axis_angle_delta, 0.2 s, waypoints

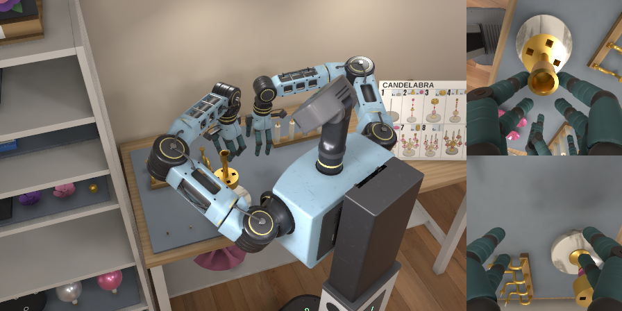R 461 -140 178, 4 9 -100, -91 42 0, 88, tips 19 -52 131, 19 52 132, -19 51 131, -19 -52 132. L 428 18 253, 0 0 -100, 100 1 0, 27, tips 18 21 131, 19 -23 131, -19 -21 131, -19 21 131. Base. Camera -455 731 1285, 57 -47 -68, -65 -76 -3

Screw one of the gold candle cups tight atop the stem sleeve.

right gripper: 8.9; thumb: 0.0 0.0 0.0; index: 0.0 0.1 0.0; middle: 0.0 0.0 0.0; ring: 0.0 0.0 0.0
left position: -0.1 0.1 0.0; rotation: 0.09 -0.30 -0.95 1.6; gripper: 2.4; thumb: 0.0 -0.1 0.0; index: 0.0 0.0 0.0; middle: 0.0 0.4 0.0; ring: 0.0 -0.3 0.0
base: 0.0 0.0 0.0
